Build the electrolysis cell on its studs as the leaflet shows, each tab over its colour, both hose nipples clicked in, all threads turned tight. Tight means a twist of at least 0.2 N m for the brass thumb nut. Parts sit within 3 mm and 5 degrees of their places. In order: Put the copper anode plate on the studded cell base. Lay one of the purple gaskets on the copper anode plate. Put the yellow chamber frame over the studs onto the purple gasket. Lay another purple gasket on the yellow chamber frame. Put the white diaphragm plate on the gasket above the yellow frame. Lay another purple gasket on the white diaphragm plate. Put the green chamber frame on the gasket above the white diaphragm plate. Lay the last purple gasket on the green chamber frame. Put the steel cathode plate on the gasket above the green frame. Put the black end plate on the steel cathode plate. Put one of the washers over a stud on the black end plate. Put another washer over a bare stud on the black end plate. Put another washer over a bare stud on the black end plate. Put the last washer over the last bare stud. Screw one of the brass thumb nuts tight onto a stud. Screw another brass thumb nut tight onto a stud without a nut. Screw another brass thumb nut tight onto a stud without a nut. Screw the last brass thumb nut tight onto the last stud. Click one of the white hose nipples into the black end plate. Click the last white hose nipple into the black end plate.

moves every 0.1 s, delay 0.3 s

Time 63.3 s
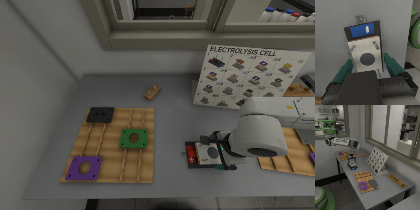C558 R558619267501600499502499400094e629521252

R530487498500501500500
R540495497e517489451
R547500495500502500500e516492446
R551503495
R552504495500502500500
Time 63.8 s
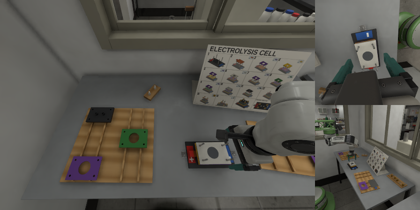C558 R566605266501600499502499400094e632506240

R552505495500502500500
R553506495500502500500
R552508495500502500500
R552508495500502500500
R552508496500502500500
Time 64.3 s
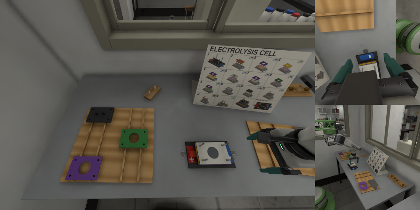C558 R593606264500600499498499400094e638503212

R552508496501502500500
R552509495501502499500
R552509495500502499500
R552508495500502500500
R552508495500502500500
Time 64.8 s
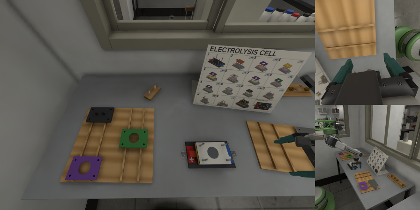C558 R621611262500600500495500400094e639506196

R552508495
R551508496500502499500
R552508496
R551508496500502500500
R549508496500502500500
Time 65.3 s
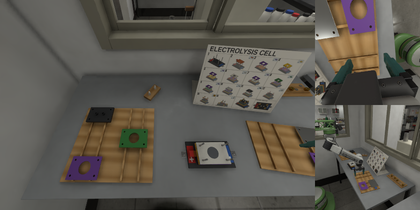C558 R649615260500600500491500400094e640514190

R542507497
R531505497501501499500
R519503498
R508501499
hold
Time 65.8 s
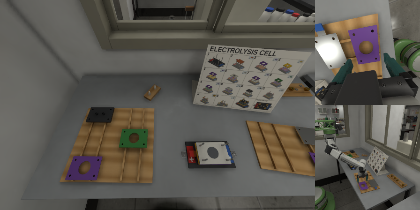C558 R676620257499600500488499401094e641524193

hold
hold
R499509499
R499519499
R499520499
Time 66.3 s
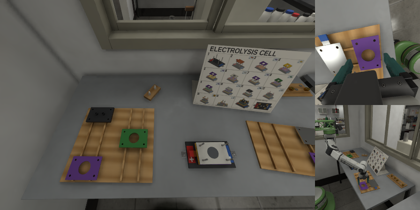C558 R681621257500600500487500401094e641526194

R500514500
R500507500
hold
hold
R499500500499500500460
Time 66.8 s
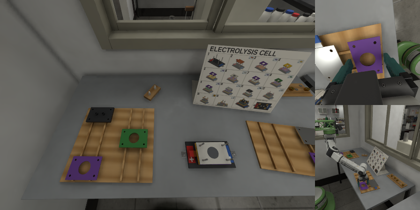C558 R681628257500600500487500401094e641531195

R500499500499500500460
R500499500500500500460
hold
hold
R500500500500500500460
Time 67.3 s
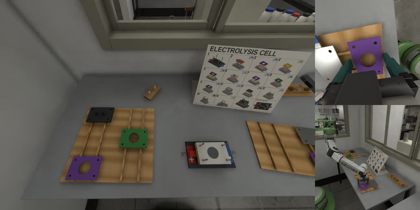C558 R681629257500600499487500401094e641531195

R500500500500500500490
R500500500500500500490
R500498500500500500490
R499490500
R498481500
R490476501
R479476502
